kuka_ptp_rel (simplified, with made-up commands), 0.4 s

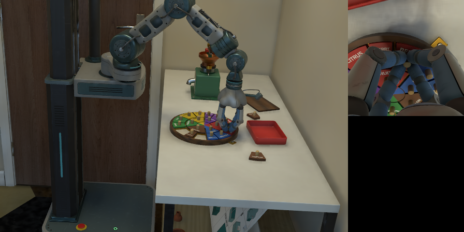R joints 71 -54 40 96 0 45 125, 516 -279 40, -1 0 -100, -79 -62 0, 10, tips 0 -12 158, 15 0 157, 0 16 158, -14 0 157. Torso joints 590. Base. Camera 249 -1911 783, 3 92 -40, 100 -1 6

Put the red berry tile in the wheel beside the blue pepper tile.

PTP_REL {A1 -0.15, A2 0.04, A3 -1.51, A4 0.18, A5 0.01, A6 1.31, A7 0.11}
GRIP(28.1)
SET_thumb({thumb_x 0.0, thumb_y -10.1, thumb_z 0.2})
SET_index({index_x 6.8, index_y 0.0, index_z 0.4})
SET_middle({middle_x 0.0, middle_y 7.5, middle_z 0.2})
SET_ring({ring_x -6.1, ring_y 0.0, ring_z 0.4})
